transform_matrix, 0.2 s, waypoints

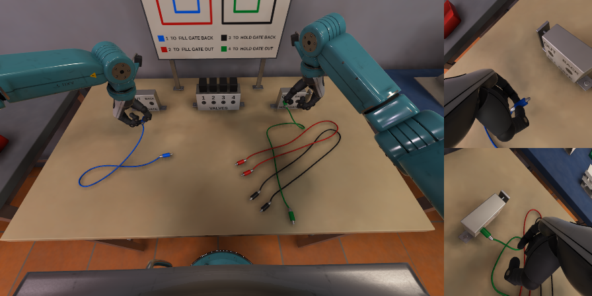R 583 -239 87, -1 42 -91, 0 -91 -42, 10, tips 17 29 106, 18 65 107, 6 44 74. L 554 243 50, 5 -43 -90, 6 -90 43, 0, tips 18 -36 105, 19 -56 108, 6 -44 63. Base. Head -1 56. Camera 152 -1 496, 56 -1 -83, -2 -100 0
right matrix: 1.000 -0.001 -0.006 0.583 0.002 -0.906 0.422 -0.239 -0.006 -0.422 -0.906 0.087; gripper: 0.010; thumb: 0.017 0.029 0.106; index: 0.018 0.065 0.107; middle: 0.006 0.044 0.074
left matrix: 0.997 0.056 0.050 0.554 0.072 -0.902 -0.426 0.243 0.022 0.429 -0.903 0.050; gripper: 0.000; thumb: 0.018 -0.036 0.105; index: 0.019 -0.056 0.108; middle: 0.006 -0.044 0.063
base: 0.000 0.000 0.000
head: -0.021 0.978

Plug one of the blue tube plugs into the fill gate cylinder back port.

right matrix: 1.000 -0.001 -0.007 0.583 0.002 -0.906 0.423 -0.240 -0.007 -0.423 -0.906 0.087; gripper: 0.011; thumb: 0.017 0.028 0.106
left matrix: 0.997 0.064 0.044 0.585 0.076 -0.903 -0.422 0.243 0.013 0.424 -0.906 0.044; thumb: 0.020 -0.053 0.096; index: 0.023 -0.038 0.095; middle: 0.006 -0.045 0.063
head: -0.018 0.976
